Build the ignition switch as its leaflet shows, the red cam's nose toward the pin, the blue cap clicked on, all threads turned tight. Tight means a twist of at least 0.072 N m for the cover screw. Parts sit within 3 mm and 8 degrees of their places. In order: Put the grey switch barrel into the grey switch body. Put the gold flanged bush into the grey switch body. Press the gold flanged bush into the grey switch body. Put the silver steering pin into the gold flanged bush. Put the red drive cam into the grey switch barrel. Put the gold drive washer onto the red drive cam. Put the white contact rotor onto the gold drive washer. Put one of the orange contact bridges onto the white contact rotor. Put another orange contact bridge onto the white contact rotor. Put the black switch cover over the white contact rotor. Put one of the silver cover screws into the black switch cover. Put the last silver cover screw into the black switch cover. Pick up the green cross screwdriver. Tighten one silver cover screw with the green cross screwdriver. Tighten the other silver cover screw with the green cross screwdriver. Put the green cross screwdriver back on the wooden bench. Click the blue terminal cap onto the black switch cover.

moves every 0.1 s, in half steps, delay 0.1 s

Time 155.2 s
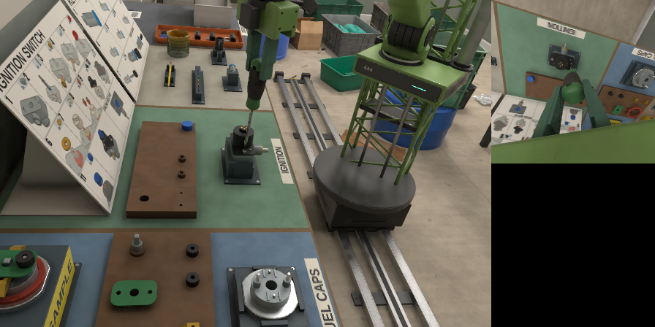C536 R517583426500600500564500423032e586506518

R502500507500420500500
R500498506500418500500
R500500506500418500500
R499500507500420500500
R499498507500420500500
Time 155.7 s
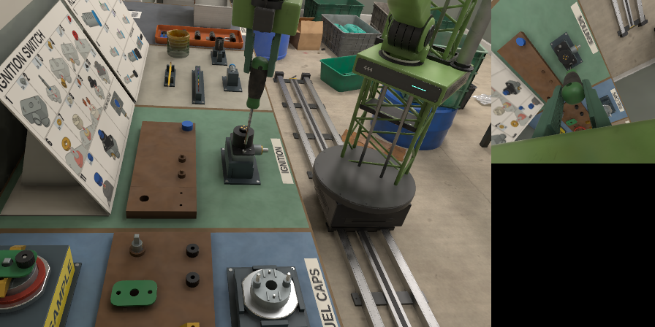C536 R517583428500600500599500489032e586505519

R497498506500420500500
R496500504500420500500
R494500503500420500500
R494500503500420500500
R494500503500418500500
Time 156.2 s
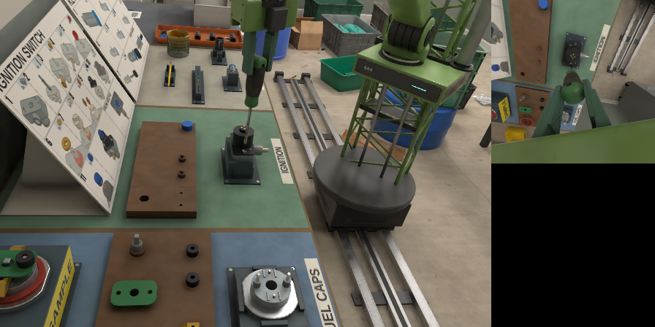C536 R516583429500600500580500561032e586504520

R494498503500418500500
R496502502500430500500
R497508500500454500500
R499512499500476500500
R500506500500490500500
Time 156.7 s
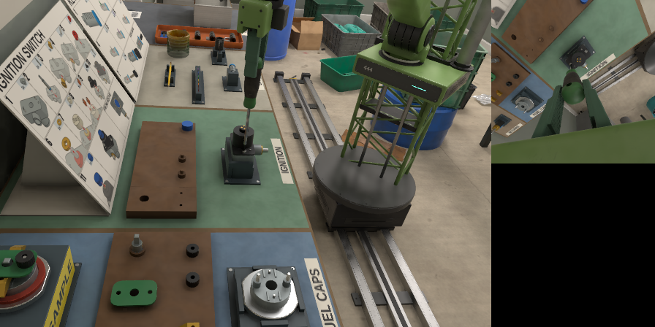C536 R515584429500600500532500595032e585505520

hold
hold
hold
R503502500500534500500
R506502500500568500500
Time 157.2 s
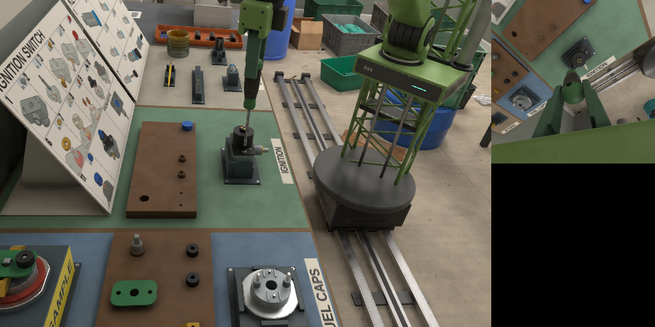C536 R515584430500600500532500595032e585505520

R507502498500580500500
R506502497501580499500
R504502496500580500500
R504502496500580500500
R504502496500580500500
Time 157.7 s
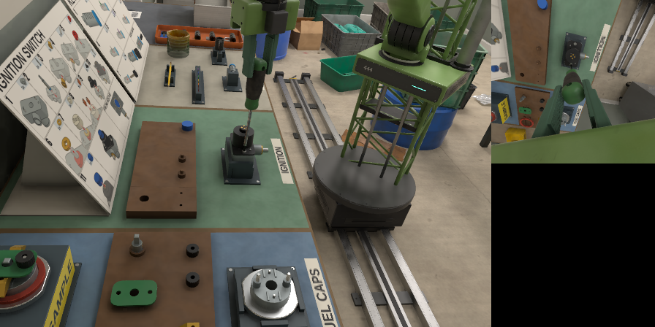C536 R517584429500600500588500547032e586504520

R503502494500580500500
R503502494500580500500
R500502494500580500500
R500502494500580500500
R500502494500580500500
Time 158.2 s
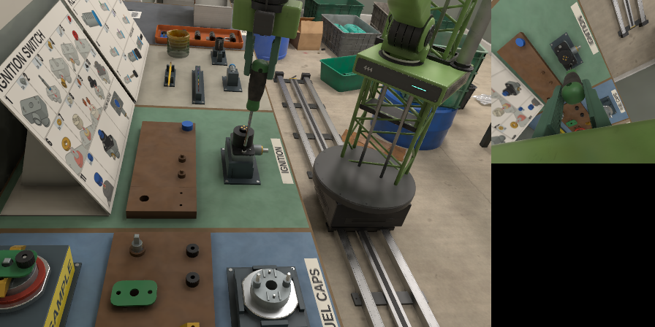C536 R517584427500600501597500474032e586505518

R498502496499580501500
R496502496500582500500
R494502495500582500500
R494502495500582500500
R496502496500582503500
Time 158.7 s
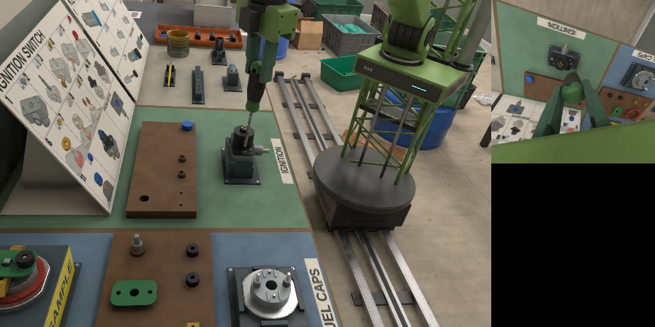C536 R517584426501600500554500416032e586507517

R494502497501584501500
R493502499501586501500
R493502499500568500500
R497502500501536501500
hold
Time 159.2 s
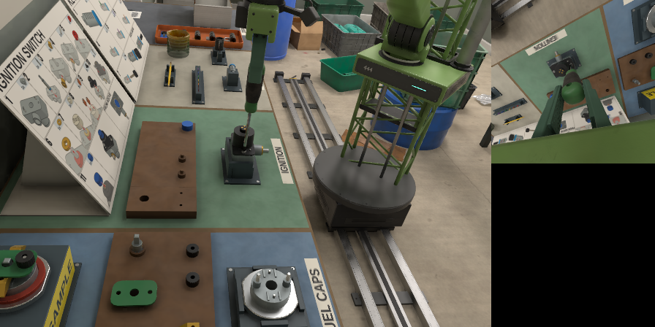C536 R516584425500600500491500400032e585508517

hold
hold
R501502501501476499500
R503502503501454499500
R503498503500462500500
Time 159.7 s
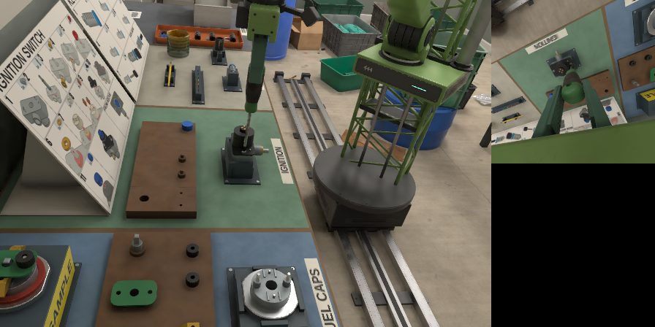C536 R516584425500600500501500400032e585508517

R501494501500482500500
hold
R500494500
hold
hold
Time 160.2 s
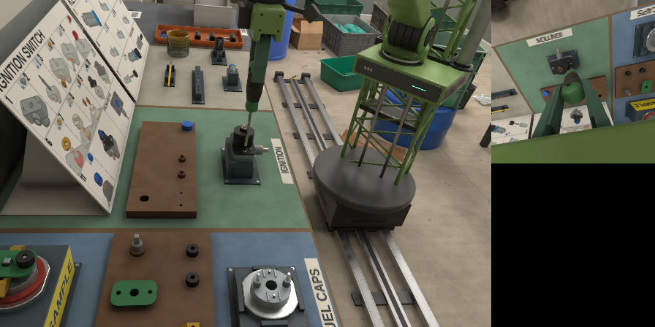C536 R516584425500600500513500401032e585508517

R500490500
R500480500500498500500
R500468500500496500500
R500462500500492500500
R500462506501480501500
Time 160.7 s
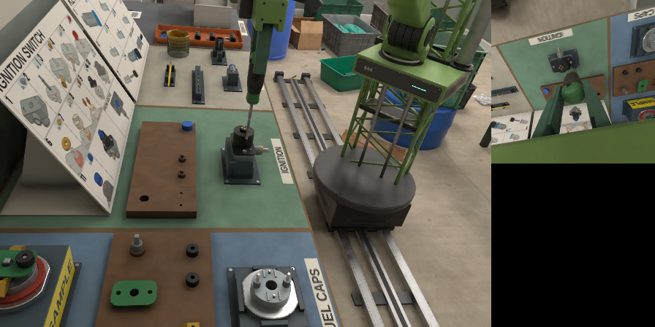C536 R516578425500600500516500401032e586507517

R499470507501464501500
R499482510501446499500
R499492513501432499500
R498498514500426500500
R498498514501424501500
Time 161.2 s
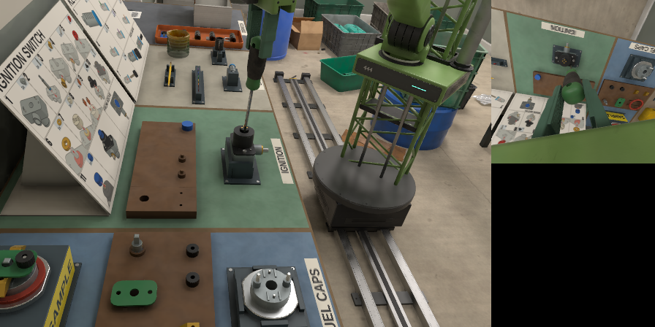C536 R516573428500600501558501419032e586505519

R498498514501424501500
R499498513501424501500
R498496514501422501500
R498498514503422500500
R498500514501424499500
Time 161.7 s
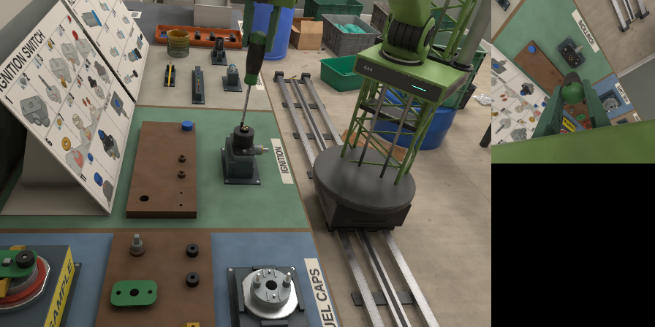C536 R515572432498600501598502479032e587502522

R498498514501424499500
R498496514503424500500
R499498513501424501500
R499500513501424501500
R498498514503422500500
